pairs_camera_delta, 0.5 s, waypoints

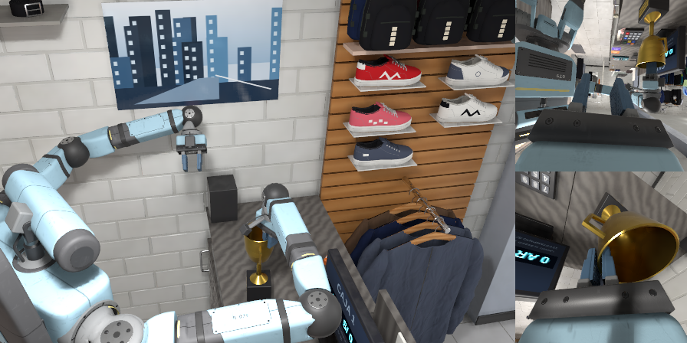R 39 211 1451, -7 81 58, -73 -44 53, 8. L -214 -14 1562, 5 98 -21, 100 -5 0, 34. Camera 2118, 2 -84 -54

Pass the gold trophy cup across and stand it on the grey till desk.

R: position x=+3 y=+1 z=-4 rotation rx=+0.4 ry=-0.2 rz=+0.4 grip=-8 | L: position x=-1 y=+0 z=+0 rotation rx=+0.4 ry=-0.1 rz=-0.1
